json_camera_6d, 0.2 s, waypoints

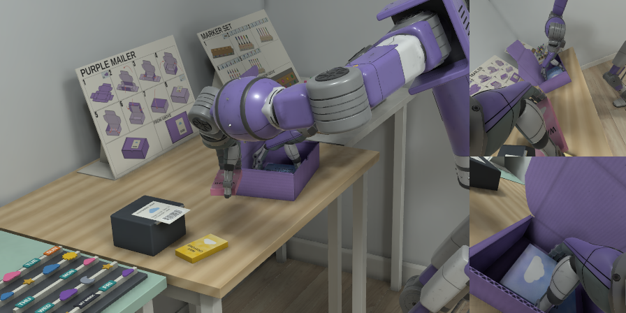R 111 47 1969, -1 93 38, -94 -14 32, 96, tips 15 -11 123, 21 105 124, 4 106 125, -12 105 121. L -6 50 1651, 6 92 39, -13 39 -91, 96, tips 14 14 121, 21 -108 123, 4 -106 125, -13 -106 122. Base. Camera 1548, -5 -93 -36
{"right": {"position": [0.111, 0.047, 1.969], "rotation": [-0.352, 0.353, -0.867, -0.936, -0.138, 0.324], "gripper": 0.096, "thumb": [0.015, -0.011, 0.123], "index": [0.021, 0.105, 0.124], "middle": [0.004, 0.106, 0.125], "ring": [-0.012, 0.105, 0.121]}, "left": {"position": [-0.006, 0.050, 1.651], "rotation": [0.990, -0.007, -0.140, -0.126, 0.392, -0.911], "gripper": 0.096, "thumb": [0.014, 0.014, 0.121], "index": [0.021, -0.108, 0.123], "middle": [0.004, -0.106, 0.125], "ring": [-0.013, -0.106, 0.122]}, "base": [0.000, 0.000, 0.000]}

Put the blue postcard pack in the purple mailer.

{"right": {"position": [0.110, 0.046, 1.969], "rotation": [-0.352, 0.353, -0.867, -0.936, -0.139, 0.323], "gripper": 0.085, "thumb": [0.015, -0.002, 0.125], "index": [0.021, 0.100, 0.126], "middle": [0.004, 0.103, 0.125], "ring": [-0.012, 0.103, 0.121]}, "left": {"position": [-0.006, 0.050, 1.651], "rotation": [0.990, -0.007, -0.140, -0.126, 0.392, -0.911], "gripper": 0.091, "thumb": [0.013, -0.003, 0.124], "index": [0.021, -0.096, 0.127], "middle": [0.004, -0.101, 0.125], "ring": [-0.012, -0.100, 0.124]}, "base": [0.000, 0.000, 0.000]}
